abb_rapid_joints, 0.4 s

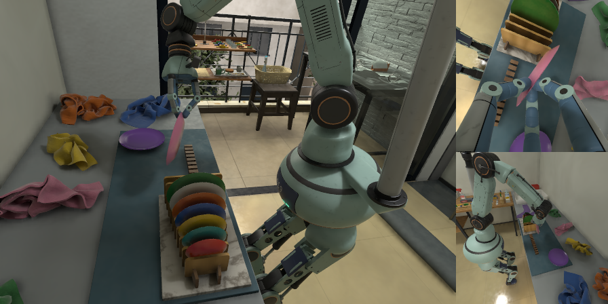R joints 29 11 111 37 71 -39, 374 -66 225, 3 56 -83, 99 -14 -6, 0, tips 0 -9 145, 4 4 147, -6 4 146. Torso joints 243. Base. Camera 439 627 548, -24 -81 -53, -97 23 9
MoveAbsJ [29.0,11.2,110.6,36.7,71.2,-39.0], vmax, fine, tool0;
g_MoveTo 0.0;
Set_thumb [0.0,-9.4,144.8];
Set_index [4.2,4.1,146.8];
Set_middle [-6.2,3.7,146.0];
Set_torso [243.3];
Set_base [0.0,0.0,0.0];

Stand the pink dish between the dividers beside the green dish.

MoveAbsJ [26.0,7.0,112.3,36.7,70.8,-17.3], vmax, fine, tool0;
g_MoveTo 11.1;
Set_thumb [0.0,3.9,137.4];
Set_index [-17.2,-9.6,129.6];
Set_middle [14.1,-8.2,130.6];
Set_base [0.1,0.0,0.0];
